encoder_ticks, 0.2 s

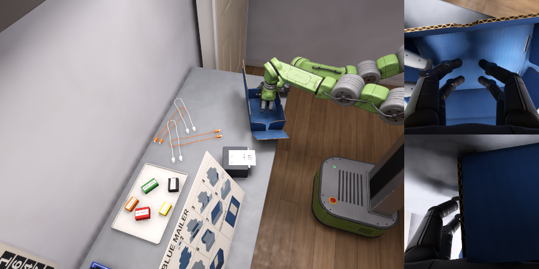R joints -6 0 42 59 29 -64 -82, 700 -86 32, 69 25 -68, -26 96 8, 5, tips 19 -10 146, 18 11 145, -18 15 146, -18 -6 146. L joints -18 39 37 17 34 -110 -24, 652 18 43, 5 1 -100, -21 98 0, 29, tips 18 20 147, 18 -25 147, -18 -21 147, -18 21 147. Torso joints 685. Base. Camera 579 966 1036, 27 -55 -79, -94 -32 -9
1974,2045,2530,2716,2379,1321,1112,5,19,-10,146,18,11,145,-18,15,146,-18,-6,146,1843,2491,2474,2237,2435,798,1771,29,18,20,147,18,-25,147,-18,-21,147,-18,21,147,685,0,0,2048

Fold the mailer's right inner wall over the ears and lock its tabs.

1959,1982,2554,2764,2323,1326,1182,0,19,-4,143,18,4,143,-18,6,143,-18,4,141,1843,2475,2553,2230,2483,721,1801,18,18,14,147,18,-19,147,-18,-16,147,-18,15,147,685,0,0,2048
